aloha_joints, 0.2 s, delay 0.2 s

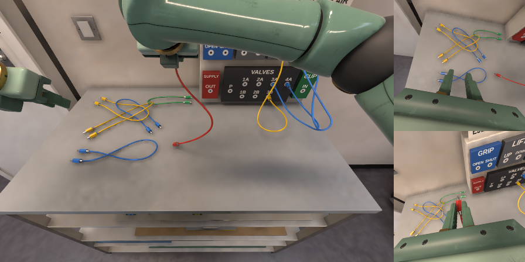R joints 114 3 -83 89 87 -115 121, 603 51 1120, 80 -1 -60, -2 -100 -1, 12. L joints 139 77 -111 127 106 -86 71, 502 331 1054, 57 -6 -82, -10 -100 0, 28. Torso joints 250. Base. Head 0 46. Camera 185 0 1285, 69 0 -72, 0 -100 0
[2.429, 1.346, -1.940, 2.214, 1.848, -1.497, 1.238, 0.25, 1.989, 0.054, -1.440, 1.560, 1.520, -2.007, 2.120, 0.11, 0.250, 0.000, 0.000, 0.000, 0.000, 0.803]

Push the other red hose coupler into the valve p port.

[2.429, 1.345, -1.940, 2.215, 1.847, -1.498, 1.239, 0.25, 1.999, 0.099, -1.577, 1.888, 1.707, -2.142, 2.527, 0.00, 0.250, 0.000, 0.000, 0.000, 0.000, 0.801]
